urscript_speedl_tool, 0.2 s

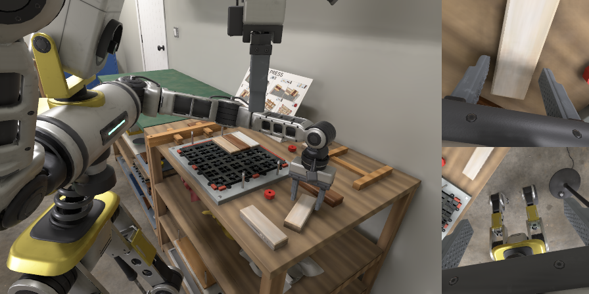R 55 106 389, 0 100 0, -10 0 -99, 110. L 253 480 591, 0 100 0, -82 0 57, 60. Base. Camera 1364, 1 46 89, 100 -2 0

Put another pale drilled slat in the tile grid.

speedl(in_tool([0.000, 0.000, 0.000, 0.00, 0.00, 0.00]), a=5) # right
rq_move(0) # right
speedl(in_tool([0.000, -0.002, 0.008, 0.00, 0.00, 0.00]), a=5) # left
rq_move(116) # left
set_base([0.000, 0.000, 0.00])
